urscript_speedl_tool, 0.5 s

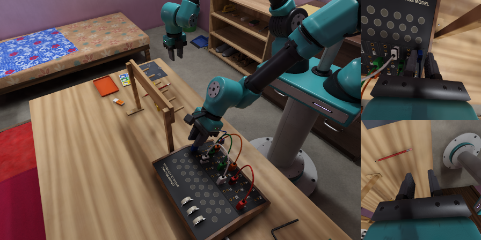R -49 526 957, -1 100 -1, 86 1 50, 32. L 24 579 481, -45 85 -26, -50 0 87, 21. Camera 689, -4 71 71, 100 5 0

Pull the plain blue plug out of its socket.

speedl(in_tool([0.000, 0.000, 0.000, 0.00, 0.00, 0.00]), a=5) # right
rq_move(168) # right
speedl(in_tool([-0.006, -0.002, 0.021, -0.01, 0.00, 0.00]), a=5) # left
rq_move(198) # left
